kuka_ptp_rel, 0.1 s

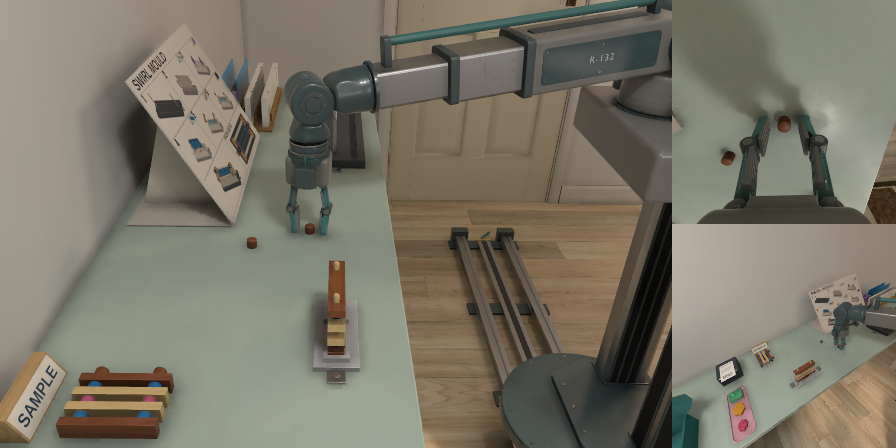R joints -15 84 105 101 0 -84 -68, 693 168 18, 0 0 -100, -99 13 0, 37. Torso joints 680. Camera 649 1088 554, 0 -86 -50, -100 0 1

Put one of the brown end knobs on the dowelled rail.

GRIP(0.0)
